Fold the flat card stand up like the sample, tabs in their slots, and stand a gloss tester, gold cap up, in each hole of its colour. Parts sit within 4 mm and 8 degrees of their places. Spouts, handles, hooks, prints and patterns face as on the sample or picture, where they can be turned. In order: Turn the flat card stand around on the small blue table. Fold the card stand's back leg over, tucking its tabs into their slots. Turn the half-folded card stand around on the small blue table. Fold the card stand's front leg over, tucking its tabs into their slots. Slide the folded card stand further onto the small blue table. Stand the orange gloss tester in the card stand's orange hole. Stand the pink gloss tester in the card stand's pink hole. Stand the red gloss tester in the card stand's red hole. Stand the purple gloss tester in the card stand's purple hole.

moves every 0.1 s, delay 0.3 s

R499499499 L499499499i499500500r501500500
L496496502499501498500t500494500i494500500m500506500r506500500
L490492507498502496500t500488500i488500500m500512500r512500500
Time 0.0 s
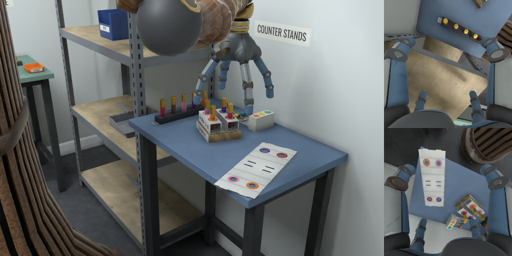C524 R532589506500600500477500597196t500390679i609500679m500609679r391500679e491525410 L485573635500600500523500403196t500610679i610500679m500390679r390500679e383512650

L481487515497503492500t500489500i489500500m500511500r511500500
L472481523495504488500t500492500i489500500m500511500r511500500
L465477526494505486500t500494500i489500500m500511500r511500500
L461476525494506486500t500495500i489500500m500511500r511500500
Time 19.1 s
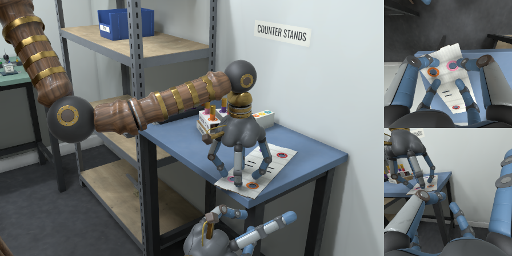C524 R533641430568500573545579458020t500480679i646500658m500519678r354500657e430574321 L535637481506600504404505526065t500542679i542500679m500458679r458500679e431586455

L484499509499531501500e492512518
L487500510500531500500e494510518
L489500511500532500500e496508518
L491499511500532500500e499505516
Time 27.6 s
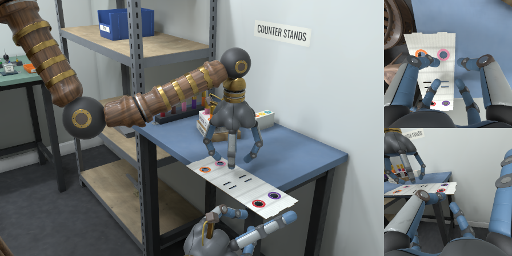C524 R533641430568500573545579458020t500480679i646500658m500519678r354500657e431574321 L534633499502600503516497599066t500544679i542501679m500458679r458500679e433592474

hold
L499499500
hold
hold
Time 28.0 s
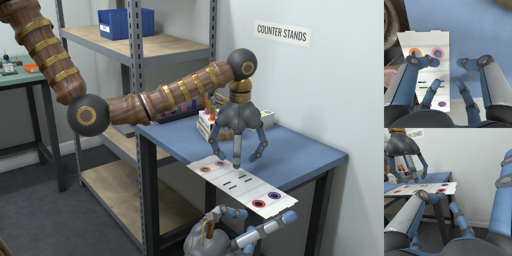C524 R533641430568500573545579458020t500480679i646500658m500519678r354500657e430574321 L536634500502600506516494599065t500542679i542501679m500458679r458500679e436590473

hold
L499500500
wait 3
R505501504 L499506501500499500500
R511503508500499500500 L499513500
R516505514500498501500 L499514501500499500500
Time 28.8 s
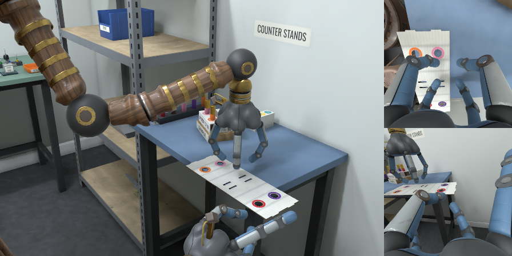C524 R533641430568500573545579458020t500480679i646500658m500519678r354500657e430574321 L536634499502600506516494599065t500542679i542501679m500458679r458500679e436590473

R520504516 L499511501
R518502517499499500500 L499508501
R513501515t500503500m500498501 L498509502
R509500511t500505500m500496501 Lm499498502
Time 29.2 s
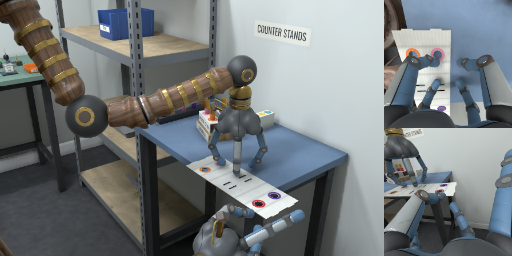C524 R538643434566500575546579459020t500480679i646500658m500519678r354500657e435573325 L536638499502600506515494599065t500542679i542501679m500458678r458500679e435591474

R506499508t500505500m500495500 Li501498501m499497503
R503499504t500505500m500494499
Rt500506497i499500500m500491495r502500502 Lm499496504
Rt500502500i500500499m500498500r501500500 Lm499495504
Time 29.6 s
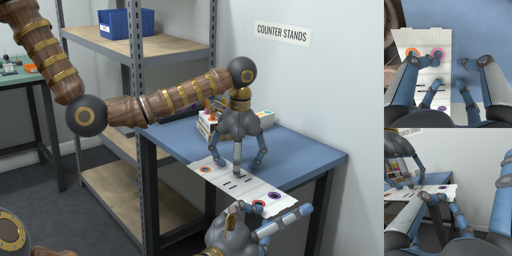C524 R544644440566500575546579459014t500484679i646500658m500517680r354500657e441574333 L536639499501600505515495599063t500542679i541501678m500460677r458500679e435591474

Rt500504498i499500500m500495497r502500501 Li502497502
Rt500509495i495500504m500488493r505500504 Lm499494504
R500500501t500512493i494500505m500483490r507500506 Lm499493504
R500500501500500500500t500510494i492500506m501486492r508500506
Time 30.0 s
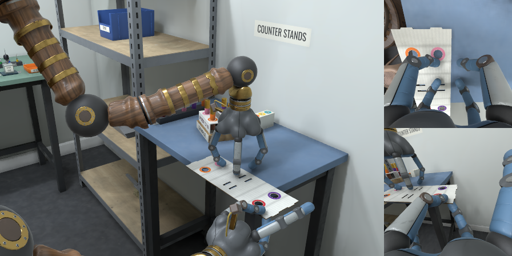C524 R544644440566500575546579459006t500487679i644500658m500513679r356500659e442574334 L536639499501600504515496599063t500542679i541501678m500460677r458500679e436590474

Ri492500506r508500506 Li503497501m499493504
Ri492500505m501488493r508500506 Lm499492504
R499498501498500498500i492500505m501489494r508500505 L498509502
R499496501494500494500t500509495i492500505r508500505 L498510502i503497501
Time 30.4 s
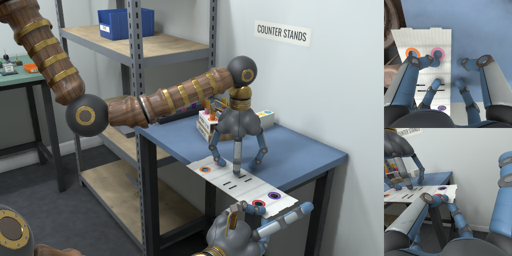C524 R545644440566500575546579459002t500489678i637500664m499510677r363500665e442574334 L536639499501600504515496599063t500542679i541501679m500460678r458500679e436590474

R499494501490500489500i494500504r508500505 L498511502m498491504
R499492501487500485500t500508495i494500504r509500505
R499490502485500482500i493500504m502490494r509500504e496501496 Li503496501m498490505
R498489503483500480500i493500504r506500503 Li504496501m498489505
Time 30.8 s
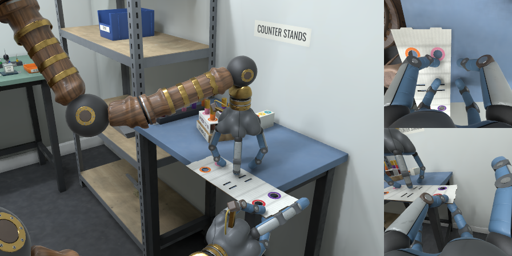C524 R545643440566501575551574455002t500489678i628500670m499510677r373500671e441574333 L536639499501600504515496599063t500542679i542501679m501460678r458500679e436590474

R498488503482500479500t500507496i493500504r504500502
R497489504482500479500t500508496i495500503 Lm498488505
R496489505481499479500t500508495 Lm497487505
R496489506481499479500
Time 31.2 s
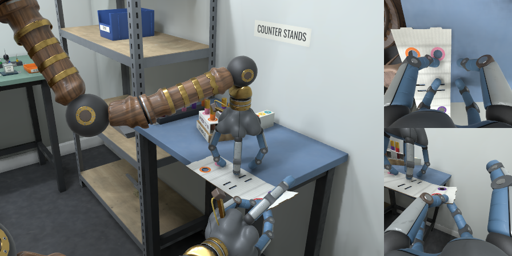C524 R544638441566500575567544440003t500488678i620500675m498511678r382500676e438575331 L536639499501600504515496599063t500542679i542500679m501460678r458500679e436590474

R496490506482500479500 Lm497486506
R495491507482500478500m506488493 Li503498502
R495492507481499478500t500509495m507486492 Lm497485506
R495493508481499479500t499510495m507485491r501500500
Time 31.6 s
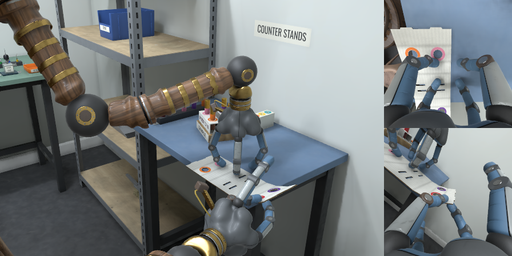C524 R543634442566500575575503434004t500488678i616500677m497512678r384500677e433578329 L536639499501600504515496599063t500542679i542499678m501460678r458500679e436590474

R495494508482500479500t499510494m508485491 Li504499502m497484506
R495495508482500478500t499509494
R495496507481500478500t499508495m509486492 Lm497483506
R495497507481499479500t499508495m510486491 Li504500502
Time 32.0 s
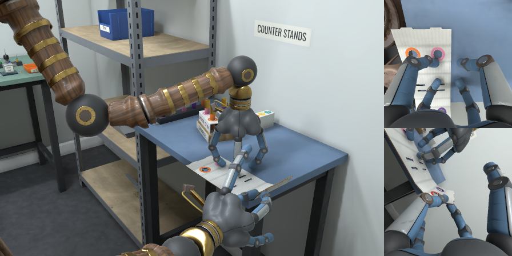C524 R541630445566500575569461439003t500489678i616500677m496512678r385500677e427582329 L536639499501600504515496599063t500542679i542499679m501460678r458500679e436590474

R495498507482499479500t499509495m511485491 Li504500501m496482505
R495500507482500478500t499509495m511484490 Li504501501
R495502507482500479500t498509495
R496503506484500482500t498508495 Lm496481506
